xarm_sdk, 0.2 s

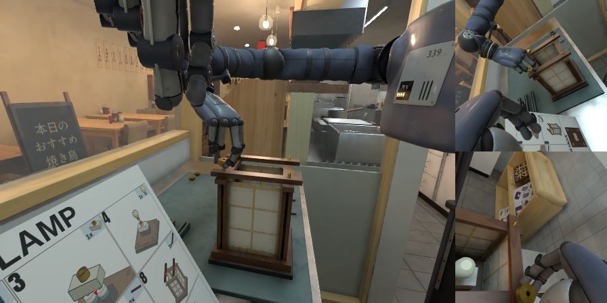R 510 57 247, 0 1 -100, -76 66 0, 17, tips 16 29 124, 24 62 126, 6 61 125, -10 43 56, -22 41 51. L 521 369 384, 0 0 -100, 0 100 0, 20, tips 15 -29 124, 24 -65 125, 6 -64 125, -10 -40 66, -21 -39 60. Base. Camera 482 520 380, 4 -97 -24, -100 -5 2
right.set_servo_cartesian([510.3, 57.4, 247.0, 179.9, 0.5, -130.9])
right.set_gripper_position(154)
right.move_thumb(15.5, 29.3, 124.2)
right.move_index(23.9, 62.2, 125.6)
right.move_middle(6.1, 61.2, 125.3)
right.move_ring(-9.9, 43.0, 55.9)
right.move_little(-21.7, 41.4, 50.9)
left.set_servo_cartesian([520.7, 369.3, 384.0, -179.9, -0.1, 179.9])
left.set_gripper_position(179)
left.move_thumb(14.8, -29.2, 124.1)
left.move_index(23.6, -64.6, 125.2)
left.move_middle(6.5, -64.2, 125.1)
left.move_ring(-9.8, -40.3, 66.1)
left.move_little(-21.4, -39.1, 59.7)
base.move(0.0, 0.0, 0.0)

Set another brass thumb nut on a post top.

right.set_servo_cartesian([510.6, 57.7, 242.7, 179.9, 0.5, -131.0])
right.set_gripper_position(17)
right.move_thumb(16.4, 43.7, 120.1)
right.move_index(22.3, 53.1, 122.6)
right.move_middle(6.0, 54.1, 122.2)
right.move_ring(-10.3, 42.4, 56.0)
right.move_little(-21.3, 41.4, 50.9)
left.set_servo_cartesian([520.7, 369.5, 383.9, -179.9, 0.0, 179.9])
left.set_gripper_position(181)
left.move_thumb(14.7, -29.1, 124.5)
left.move_index(23.3, -64.5, 125.7)
left.move_middle(6.5, -64.1, 125.1)
left.move_ring(-9.9, -40.2, 65.3)
left.move_little(-20.8, -39.2, 59.1)
